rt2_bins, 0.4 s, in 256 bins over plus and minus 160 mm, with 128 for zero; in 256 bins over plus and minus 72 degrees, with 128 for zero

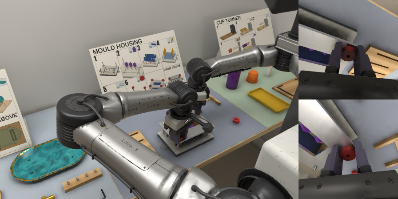R 511 -85 81, -1 0 -100, 91 -42 0, 27. L 419 58 81, 1 0 -100, -22 97 0, 26. Base. Camera -74 454 693, 70 -40 -59, -50 -86 -1

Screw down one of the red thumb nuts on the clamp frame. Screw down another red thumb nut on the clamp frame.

0 128 128 128 128 128 76 203 128 128 128 128 128 128 199 128 128 128
